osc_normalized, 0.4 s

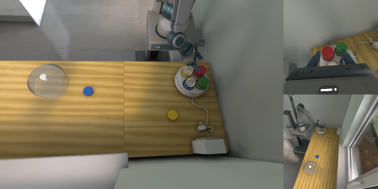R 402 124 176, 21 77 -61, 97 -25 1, 70. Camera 816 -267 827, -34 9 -94, 4 100 8

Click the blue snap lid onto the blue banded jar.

[0.077, -0.597, 0.097, 0.007, -0.007, -0.353, -0.28]
